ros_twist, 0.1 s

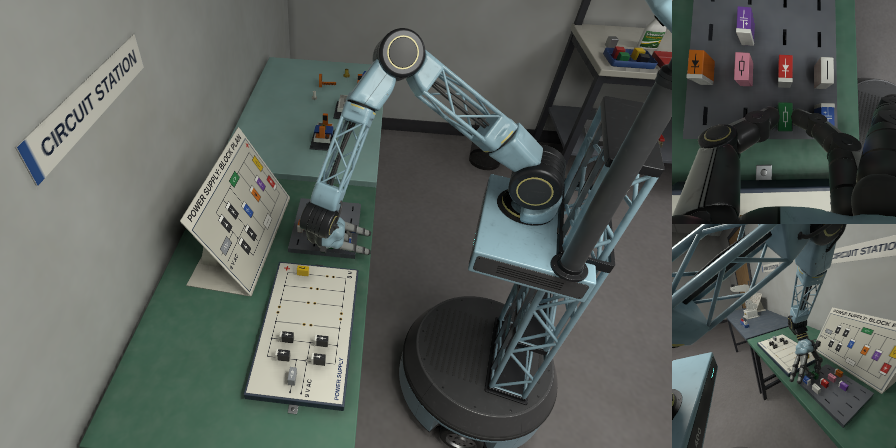R 601 152 32, 8 -54 -83, -98 -21 5, 11, tips 0 -17 175, 30 116 164, 0 17 177, -30 120 161. Camera 243 1141 1127, 23 -68 -70, -94 -35 2

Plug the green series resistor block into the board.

twist: {linear: {x: 0.000, y: 0.000, z: 0.079}, angular: {x: 0.00, y: 0.00, z: 0.00}}
gripper: {position: 0.000}
thumb: {thumb_x: 0.000, thumb_y: 0.015, thumb_z: 0.009}
index: {index_x: 0.000, index_y: -0.011, index_z: 0.016}
middle: {middle_x: 0.000, middle_y: -0.012, middle_z: 0.002}
ring: {ring_x: 0.000, ring_y: -0.032, ring_z: 0.017}
